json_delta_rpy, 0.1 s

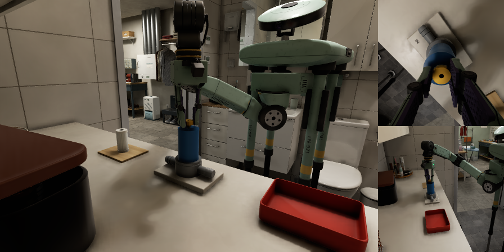R 702 -18 170, 0 0 -100, 87 -50 0, 25. Base. Camera 1092 362 297, -69 -67 -26, -70 72 0

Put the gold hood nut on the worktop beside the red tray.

{"arm": {"position": {"x": 0.0, "y": -0.3, "z": 1.5}, "rotation": {"roll": 0.1, "pitch": 0.1, "yaw": 11.4}, "grip": 0.16}}
